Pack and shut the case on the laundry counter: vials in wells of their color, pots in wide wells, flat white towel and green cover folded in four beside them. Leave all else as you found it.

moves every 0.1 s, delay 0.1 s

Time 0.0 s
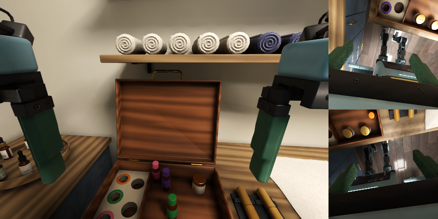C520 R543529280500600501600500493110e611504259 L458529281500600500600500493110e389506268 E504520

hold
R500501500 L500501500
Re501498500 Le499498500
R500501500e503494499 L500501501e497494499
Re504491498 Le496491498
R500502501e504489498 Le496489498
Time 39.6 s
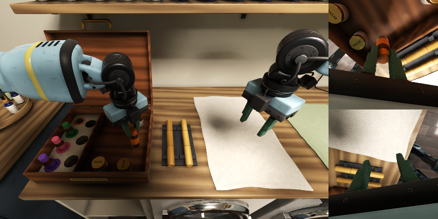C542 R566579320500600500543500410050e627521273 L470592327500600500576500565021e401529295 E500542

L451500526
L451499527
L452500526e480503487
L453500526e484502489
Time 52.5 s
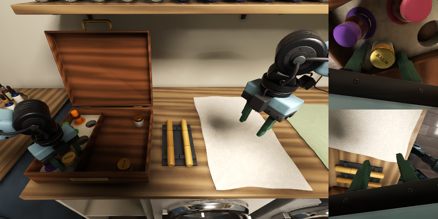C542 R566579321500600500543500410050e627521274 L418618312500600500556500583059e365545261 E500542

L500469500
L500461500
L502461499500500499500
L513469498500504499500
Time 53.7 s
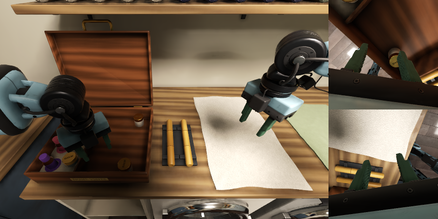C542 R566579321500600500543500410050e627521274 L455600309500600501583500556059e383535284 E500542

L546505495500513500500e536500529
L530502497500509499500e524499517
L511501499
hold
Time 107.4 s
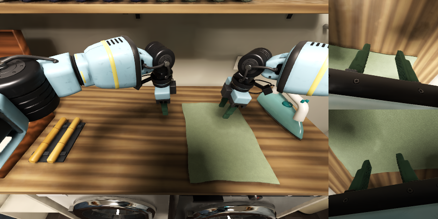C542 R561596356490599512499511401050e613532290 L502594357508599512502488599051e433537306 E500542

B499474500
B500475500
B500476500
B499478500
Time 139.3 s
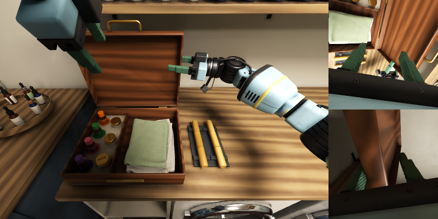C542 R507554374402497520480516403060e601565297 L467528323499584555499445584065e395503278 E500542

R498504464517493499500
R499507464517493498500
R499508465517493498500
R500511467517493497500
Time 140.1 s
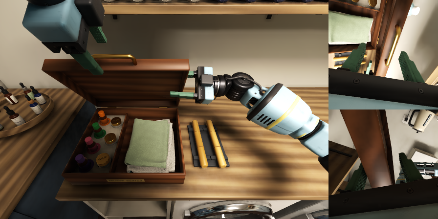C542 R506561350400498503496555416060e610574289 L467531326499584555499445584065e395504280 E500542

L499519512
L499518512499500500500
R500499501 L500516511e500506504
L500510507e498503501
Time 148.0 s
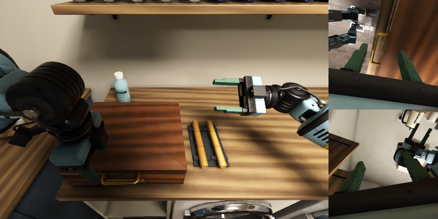C542 R539562337400497503496554416075e632572268 L457582294501600500498500600060e381527279 E500542

hold
hold
L501500500500500500500
L500500500
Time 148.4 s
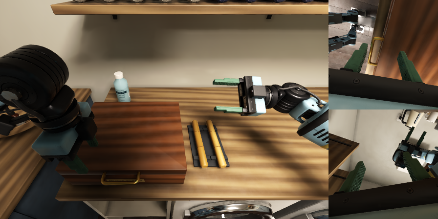C542 R539562337400497503496554416075e631572268 L455580295500600500498500600060e380527278 E500542

hold
hold
hold
hold
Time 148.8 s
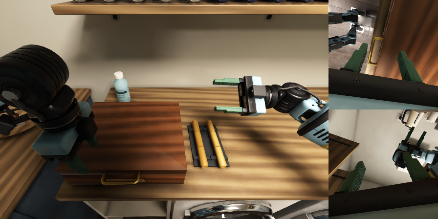C542 R539562337400497503496554416075e632572268 L455580295500600500498500600060e380527279 E500542

hold
hold
hold
hold
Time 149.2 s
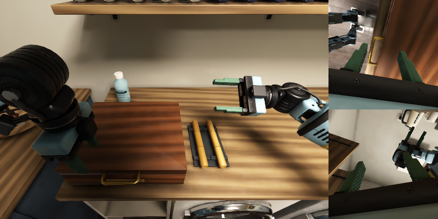C542 R539562337400498503496554416075e632572268 L455580295500600500498500600060e380527279 E500542

done
